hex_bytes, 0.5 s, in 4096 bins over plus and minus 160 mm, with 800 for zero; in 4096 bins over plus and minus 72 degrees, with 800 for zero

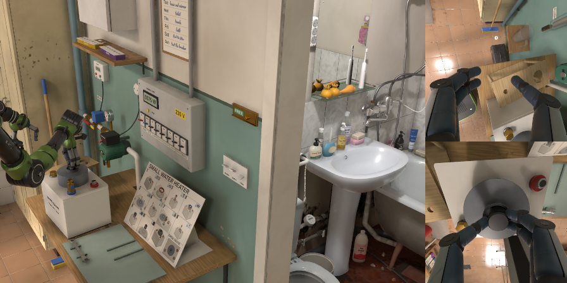R -614 924 1859, 2 100 -1, 65 -2 -76, 26, tips 0 -20 144, 12 23 145, -12 23 146. L -879 910 2079, 10 94 33, 91 -22 36, 52, tips 0 35 146, 12 -34 147, -12 -34 146. Base. Camera 1207, 0 40 92, 100 -1 0

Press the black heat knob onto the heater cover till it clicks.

8137FA72A800800800E9880080080080080080080080080080680480A80080080095A800800800800800800800800800800800800
